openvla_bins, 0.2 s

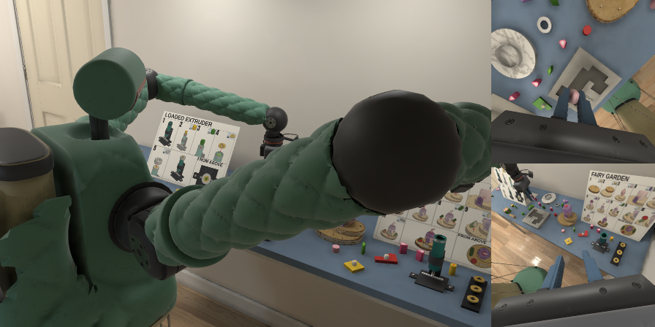R 426 49 1020, -10 39 92, 99 -3 12, 35. L 94 45 1614, -3 93 36, -20 35 -92, 16. Base. Camera 795, 2 -93 -36

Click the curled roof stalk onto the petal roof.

128 128 128 128 128 128 81 162 134 112 127 142 134 24 128 128 128
